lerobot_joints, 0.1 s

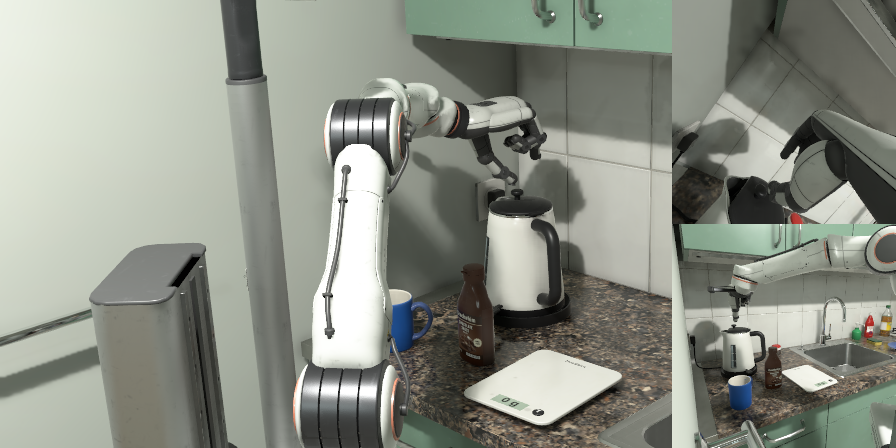R joints -84 30 72 -87 53 73, 308 790 295, 43 32 -84, 67 51 54, 27, tips 22 32 177, 22 99 178, 9 62 105, -14 57 94, -30 56 85. Torso joints 528. Camera 225 -1113 793, -14 94 -30, 99 12 -8
{"j1.pos": -84.3, "j2.pos": 30.1, "j3.pos": 72.1, "j4.pos": -87.3, "j5.pos": 53.4, "j6.pos": 73.3, "grip.pos": 20, "thumb_x.pos": 21.8, "thumb_y.pos": 31.9, "thumb_z.pos": 176.7, "index_x.pos": 21.7, "index_y.pos": 98.9, "index_z.pos": 177.8, "middle_x.pos": 8.8, "middle_y.pos": 61.7, "middle_z.pos": 105.4, "ring_x.pos": -14.0, "ring_y.pos": 57.3, "ring_z.pos": 93.8, "little_x.pos": -30.0, "little_y.pos": 55.5, "little_z.pos": 84.7, "t1.pos": 528.5}

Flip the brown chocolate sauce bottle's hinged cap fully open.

{"j1.pos": -85.6, "j2.pos": 23.2, "j3.pos": 79.7, "j4.pos": -86.0, "j5.pos": 54.6, "j6.pos": 72.9, "grip.pos": 16, "thumb_x.pos": 21.6, "thumb_y.pos": 35.1, "thumb_z.pos": 176.7, "index_x.pos": 21.6, "index_y.pos": 96.7, "index_z.pos": 177.8, "middle_x.pos": 8.7, "middle_y.pos": 61.8, "middle_z.pos": 105.0, "ring_x.pos": -14.2, "ring_y.pos": 57.6, "ring_z.pos": 93.5, "little_x.pos": -30.4, "little_y.pos": 55.8, "little_z.pos": 84.2, "t1.pos": 528.6}
